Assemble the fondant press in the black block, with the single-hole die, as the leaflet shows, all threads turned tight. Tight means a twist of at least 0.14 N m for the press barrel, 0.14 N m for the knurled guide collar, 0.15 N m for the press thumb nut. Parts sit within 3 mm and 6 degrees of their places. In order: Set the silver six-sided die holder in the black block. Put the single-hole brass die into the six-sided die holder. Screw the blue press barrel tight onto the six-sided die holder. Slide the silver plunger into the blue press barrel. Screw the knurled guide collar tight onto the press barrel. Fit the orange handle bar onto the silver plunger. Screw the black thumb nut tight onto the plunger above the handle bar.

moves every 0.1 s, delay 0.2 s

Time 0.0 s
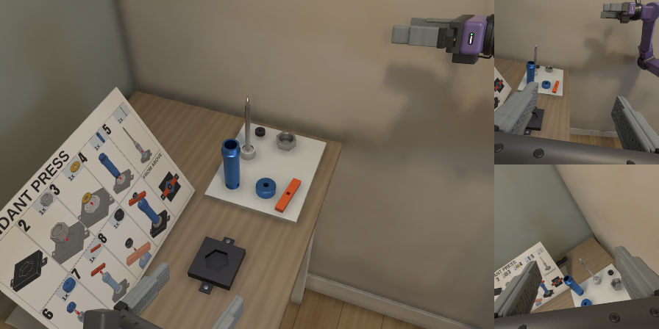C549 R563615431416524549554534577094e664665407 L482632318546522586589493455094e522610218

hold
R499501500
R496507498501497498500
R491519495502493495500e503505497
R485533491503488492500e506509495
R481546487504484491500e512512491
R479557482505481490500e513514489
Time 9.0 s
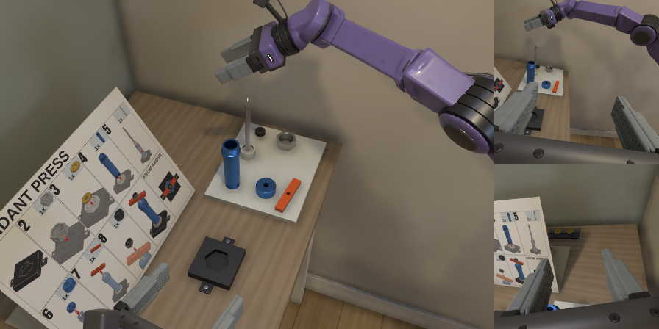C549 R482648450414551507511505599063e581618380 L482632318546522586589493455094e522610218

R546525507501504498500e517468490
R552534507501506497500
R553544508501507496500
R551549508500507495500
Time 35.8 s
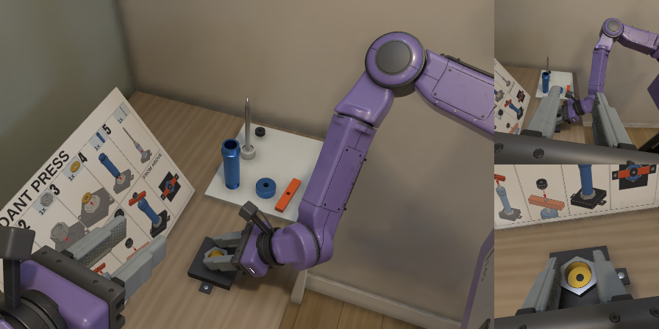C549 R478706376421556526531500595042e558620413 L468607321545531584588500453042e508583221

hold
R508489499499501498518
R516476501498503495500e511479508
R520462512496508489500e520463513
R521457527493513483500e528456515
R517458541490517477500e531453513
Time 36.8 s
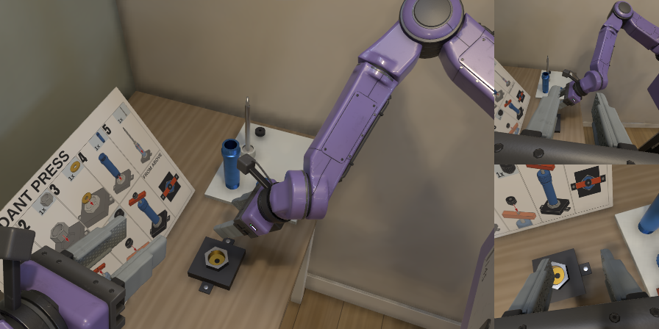C549 R487689388444577532549500587060e569602419 L468607321545531584588500453042e507583221

R502476555478521476500e503506505
R501478556477520479500e496512503
R499482555479518482500e489516499
R498490547484514487500
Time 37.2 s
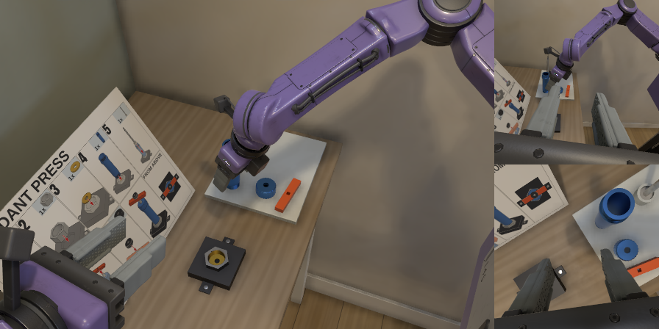C549 R488680407479595521570500571060e574600421 L468607321545531584588500453042e508583221

R498498535489509492500
R499501520
R500501509498502499500
hold
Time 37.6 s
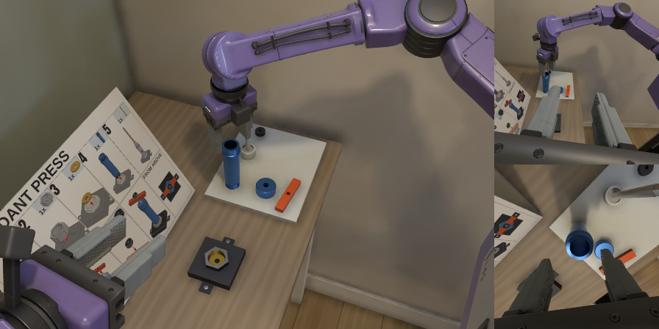C549 R487676424499600502582500558060e570605421 L468607321545531584588500453042e508583221

R500500500
hold
hold
hold
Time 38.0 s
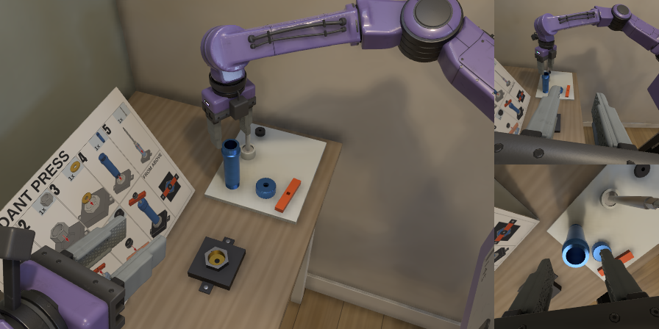C549 R487676427500600500583500556060e569607421 L468607321545531584588500453042e508583221

R500504500500523500500
R499509500500542500500
R499517500500546500500
R499524500500533500500
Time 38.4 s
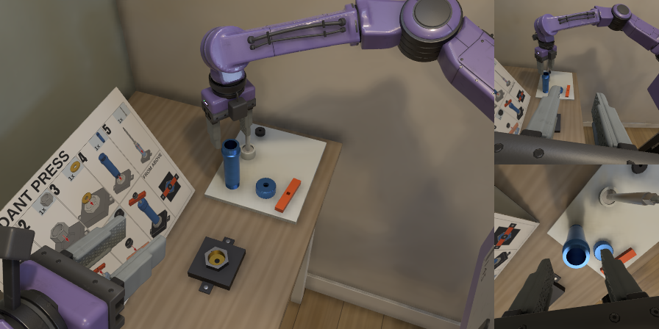C549 R487677427500600500590500544060e569606420 L468607321545531584588500453042e508583221

R500530500500517500500e496511500
R500532500500507500500e497516502
R501531500
R500526500
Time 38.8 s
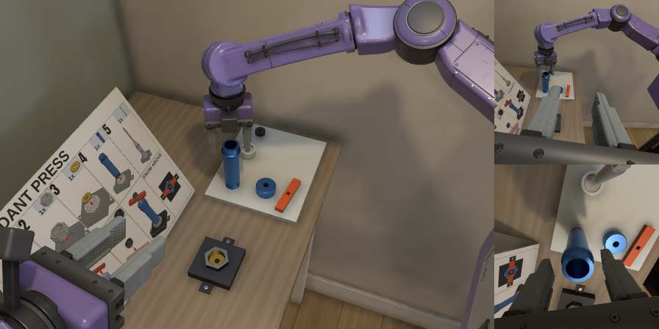C549 R486685427500600500600500508060e567607419 L468607321545531584588500453042e508583221

R500516500
R500507500500500500494
hold
R501500500500500500494
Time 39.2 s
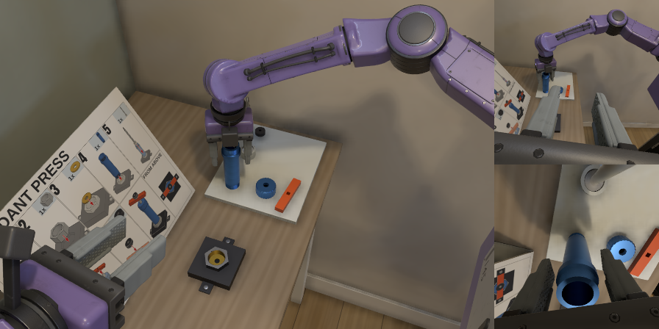C549 R486694427500600500600500507060e566612419 L468607321545531584588500453042e508583221

hold
R500500500500500500494
hold
R500500500500500500494
